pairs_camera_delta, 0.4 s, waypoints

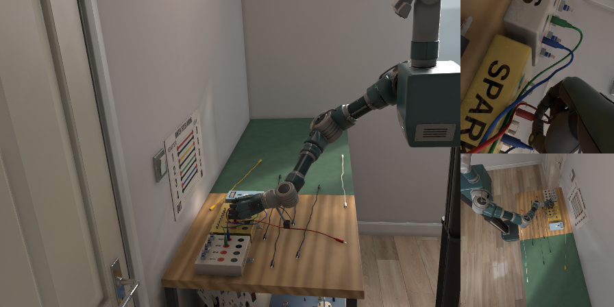R 6 215 1663, -61 15 77, -73 28 -63, 0, tips 16 38 105, 19 53 107, 7 44 63, -10 41 57, -22 41 52. Base. Camera 851, -8 -94 -34

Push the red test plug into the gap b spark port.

position x=+6 y=+18 z=+8 rotation rx=+0.0 ry=+0.1 rz=-0.6 thumb thumb_x=+3 thumb_y=+16 thumb_z=-10 index index_x=+4 index_y=-16 index_z=-11 middle middle_x=+0 middle_y=+0 middle_z=+0 ring ring_x=+0 ring_y=+1 ring_z=-1 little little_x=+0 little_y=+0 little_z=+0
